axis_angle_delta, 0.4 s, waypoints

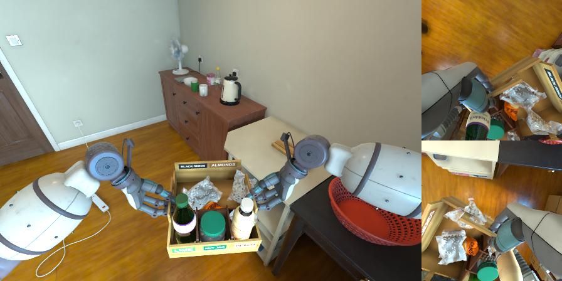R 573 -64 1003, -21 85 -48, 9 -47 -88, 4, tips 20 52 151, 29 75 154, 5 78 154. L 518 197 1007, 19 -86 -47, 11 -46 88, 6, tips 20 -49 152, 28 -74 153, 4 -76 153. Base. Head 8 36. Camera 147 13 1541, 80 11 -59, 14 -99 0

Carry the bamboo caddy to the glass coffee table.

right position: 0.2 -0.5 0.6; rotation: 0.61 0.57 -0.55 0.6; gripper: 0.0; thumb: 0.6 2.5 -1.1; index: 0.0 -2.0 -0.8; middle: 0.1 -1.4 -0.5
left position: -0.1 0.2 0.6; rotation: -0.73 -0.38 0.57 0.3; gripper: 0.0; thumb: 0.3 -2.3 -0.9; index: 0.1 2.0 -0.8; middle: 0.2 1.4 -0.6
base: 0.3 0.2 1.4
